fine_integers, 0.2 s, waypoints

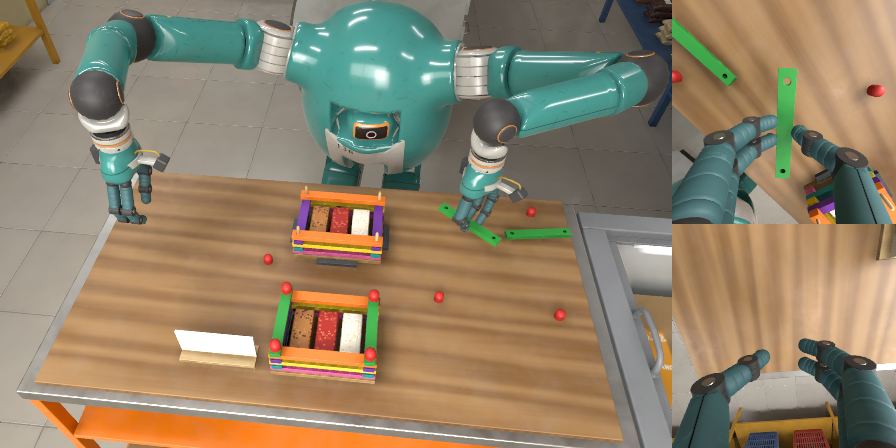R 580 -330 152, 0 0 -100, 100 9 0, 31, tips 0 -24 146, 12 24 146, -12 23 147. L 418 259 92, -2 2 -100, 85 -53 -3, 14, tips 0 17 146, 12 -15 147, -12 -14 147. Base. Camera 1143 159 839, -65 -15 -74, -23 97 0
58018,-32974,15231,21186,23197,9,3071,0,-2432,14576,1151,2378,14639,-1152,2320,14657,41796,25887,9238,-27249,-15095,91,1407,0,1657,14555,1151,-1475,14676,-1151,-1445,14719,0,0,0

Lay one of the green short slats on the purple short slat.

58023,-32956,15225,21189,23200,19,3096,0,-2443,14574,1151,2390,14633,-1151,2403,14653,42285,21378,10183,-29365,-10517,29,0,0,1091,14403,1152,-1014,14540,-1152,-870,14525,3,-1,0
